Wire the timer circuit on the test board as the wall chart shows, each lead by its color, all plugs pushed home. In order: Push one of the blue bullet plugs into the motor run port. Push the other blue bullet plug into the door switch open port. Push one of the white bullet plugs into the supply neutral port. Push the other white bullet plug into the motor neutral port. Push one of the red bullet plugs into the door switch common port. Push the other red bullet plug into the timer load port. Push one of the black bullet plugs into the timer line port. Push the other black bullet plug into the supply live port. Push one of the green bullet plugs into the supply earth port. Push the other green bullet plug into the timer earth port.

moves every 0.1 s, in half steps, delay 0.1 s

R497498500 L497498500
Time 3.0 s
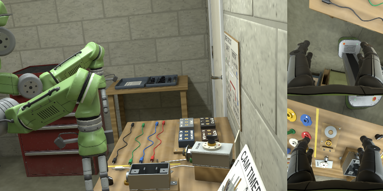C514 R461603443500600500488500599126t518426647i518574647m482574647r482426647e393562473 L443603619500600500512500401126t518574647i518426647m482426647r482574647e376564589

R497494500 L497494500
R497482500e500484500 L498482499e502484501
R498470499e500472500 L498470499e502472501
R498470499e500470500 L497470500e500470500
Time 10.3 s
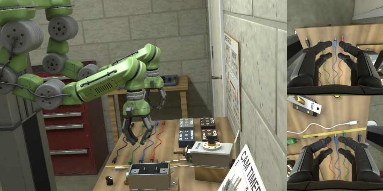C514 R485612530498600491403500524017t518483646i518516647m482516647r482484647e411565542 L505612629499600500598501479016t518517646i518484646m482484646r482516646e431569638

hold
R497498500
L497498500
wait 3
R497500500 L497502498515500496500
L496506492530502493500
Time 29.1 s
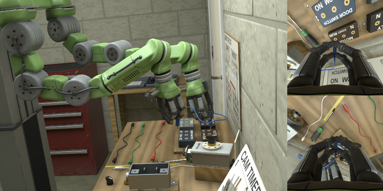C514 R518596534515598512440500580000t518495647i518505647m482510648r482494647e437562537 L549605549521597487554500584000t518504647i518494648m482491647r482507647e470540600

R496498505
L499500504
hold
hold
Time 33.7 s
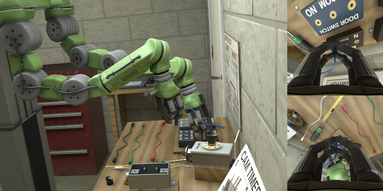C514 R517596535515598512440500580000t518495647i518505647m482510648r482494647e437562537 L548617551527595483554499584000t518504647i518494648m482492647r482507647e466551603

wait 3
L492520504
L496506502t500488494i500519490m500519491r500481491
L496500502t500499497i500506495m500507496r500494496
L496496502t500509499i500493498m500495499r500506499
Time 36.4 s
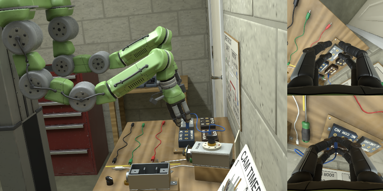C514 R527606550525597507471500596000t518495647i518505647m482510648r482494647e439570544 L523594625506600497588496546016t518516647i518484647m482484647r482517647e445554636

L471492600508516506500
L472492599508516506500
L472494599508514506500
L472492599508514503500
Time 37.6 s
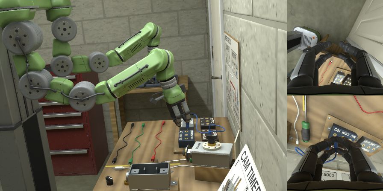C514 R527606550525597507471500596000t518495647i518505647m482510648r482494647e439570544 L509590675499600508598499521016t518516647i518484647m482484647r482517647e441556650

hold
hold
R497498498 L498498496
L498498493
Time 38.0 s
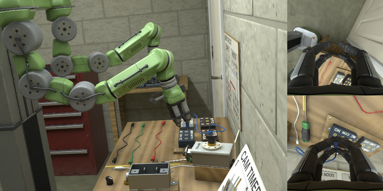C514 R527606550525597507470500596000t518495647i518505647m482510648r482494647e438570544 L510590675499600508598499521016t518516647i518484647m482484647r482517647e441556650

hold
hold
hold
R489514494502500497500
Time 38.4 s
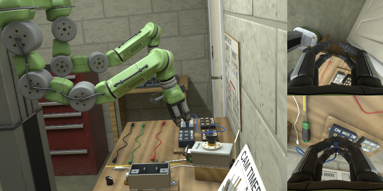C514 R527606550525597507471500596000t518495647i518505647m482510648r482494647e438570544 L509590674499600509598499521016t518516647i518484647m482484647r482517647e441556650

R483528490503500492500
R484530491
R491522496
R496518499
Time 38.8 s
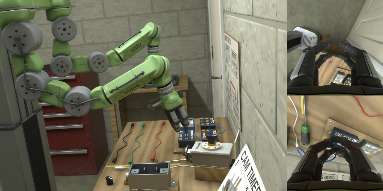C514 R525610549528596509470500596000t518495647i518505647m482510648r482494647e434574543 L509590674499600508598499521016t518516647i518484647m482484647r482517647e441556650

R498514499
R500512500
R498512499
R496516499
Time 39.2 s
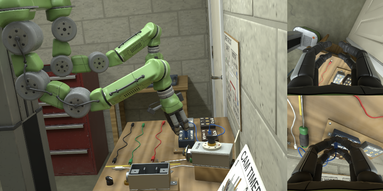C514 R525614549528596509470500596000t518495647i518505647m482510647r482494647e433575543 L510590674499600508598499521016t518516647i518484647m482484647r482517647e441556650

R494518498
R494516498
R497512498
hold
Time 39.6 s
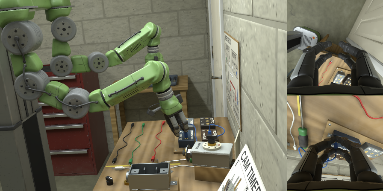C514 R525615549529595509471500596000t518495647i518505647m482510647r482494647e433576543 L509590674499600508598499521016t518516647i518484647m482484647r482517647e441556650

hold
R497520498
R494532498
R492538497t500512494i500481490m500480491r500518491
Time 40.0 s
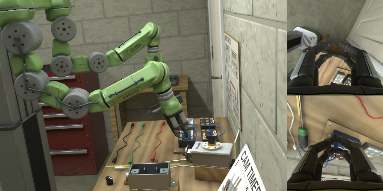C514 R525616549530595509470500596000t518495647i518505647m482510647r482494646e432576543 L509590674499600508598499521016t518516647i518484647m482484647r482517647e441556650

R491542496t500508497i500486494m500486495r500512495
R492538497t500506497i500489495m500489496r500510496 L501500498
hold
Rr500510497
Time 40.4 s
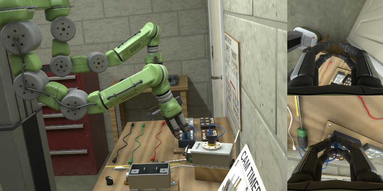C514 R525617549531594509470501596000t518494647i518506647m482511646r482494645e431577543 L509590675499600508598499521016t518516647i518484647m482484647r482517647e441556650

hold
Rt500507497
R494522498t500503498i500494497m500492498r500505499 L504500498500502503500
R498508499t500495499i500504498m500500499r500496500 L505500496
R500502500t500490500i500510499m500505500r500490501 L505500496
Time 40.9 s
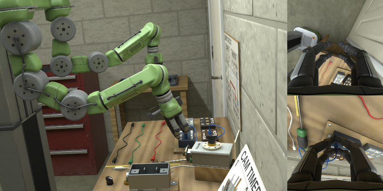C514 R525617549531595509470500596000t518494647i518506647m482511646r482494646e432577543 L509591675498600508598500520016t518516647i518484647m482484647r482517647e442555650

R498498499i500510500r500489501
R497490498m500506501r500490501
R492476497499502502500m500505501r500496500
R476446495500506507500m500502501r500499500
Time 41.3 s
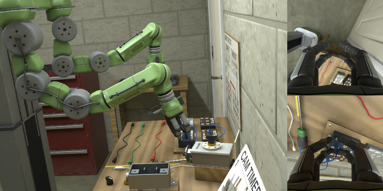C514 R525616549528596509471500596015t518484647i518515647m482516646r482483647e433576543 L510591674498600509598501520016t518516647i518484647m482484647r482517647e442555650

R457424488499512514500i500501500
R436432475497516520500m500499500r500501500
R420458463498518523500
R411486456499520524500
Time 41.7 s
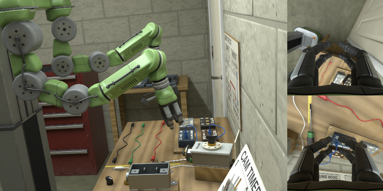C514 R515603545519598505479499598016t518484647i518516647m482517647r482483646e431570542 L510591674498600508598501520016t518516647i518484647m482484647r482517647e442555650

R410506451499518524500
R409518448498518523500
R409524448498516523500
R410528451498516523500
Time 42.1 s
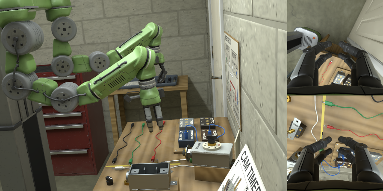C514 R499604536506600503491497600016t518484647i518516647m482517647r482484646e423569540 L510591674498600508598501520016t518516647i518484647m482484647r482517647e442555650

R410532453498516523500
R411538456499516522500
R414544459499516522500
R418554467499514519500e455492504
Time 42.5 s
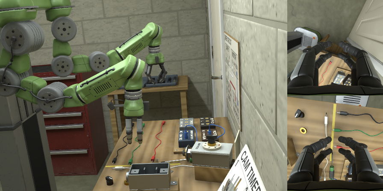C514 R480610527491600503503497600016t518484647i518516647m482517647r482484646e412567539 L510591674498600508598501520016t518516647i518484647m482484647r482517647e442555650

R423560476498512516500e458502506
R437554484498510513500e468518506
R453544490497508510500
R475522494
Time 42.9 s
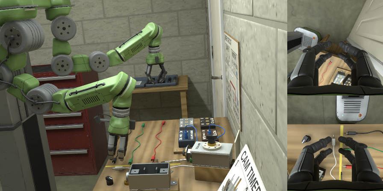C514 R463623521479598503513499599016t518484647i518516647m482517647r482484646e402570541 L510591674498600509598500520016t518516647i518484647m482484647r482517647e442555650

hold
hold
hold
hold
R502508501502500501500
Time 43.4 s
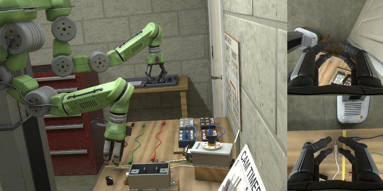C514 R461624520478597503514500599016t518484647i518516647m482517647r482484646e402570541 L510591674498600509598500520016t518516647i518484647m482484647r482517647e442555650

R503518502
R502524501
R500524500e499506502
R497520500
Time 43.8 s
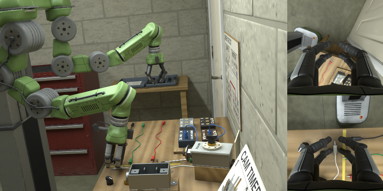C514 R462629521477597504514500599016t518484647i518516647m482517647r482484646e403572541 L510591674498600509598500520016t518516647i518484647m482484647r482517647e442555650

R496512499
R496506499
Rt500506500i500495500m500496501r500504501
hold
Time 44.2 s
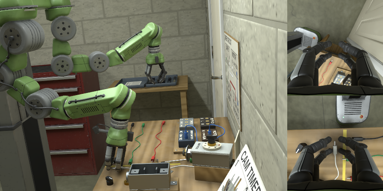C514 R462630521478597503514500599015t518485647i518516647m482517646r482484646e402572541 L510591674498600509598500520016t518516647i518484647m482484647r482517647e442555650

Rt500506500i500494500m500495500r500504500
Rt500506500i500494500m500494500r500506500
Rt500506500i500494500m500494500r500506500
Ri500494500m500494500
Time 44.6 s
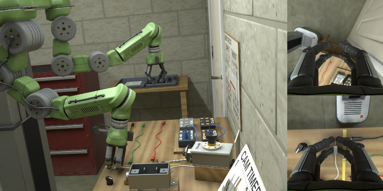C514 R462630521478598504514500599000t518493647i518509647m482514647r482488647e402572541 L510591674498600508598500520016t518516647i518484647m482484647r482517647e442555650

Rt500502498i500497498m500496498r500503498
Rt500505496i500491495m500490495r500510495
Rt500503498i500496497m500494497r500505497
R496500499
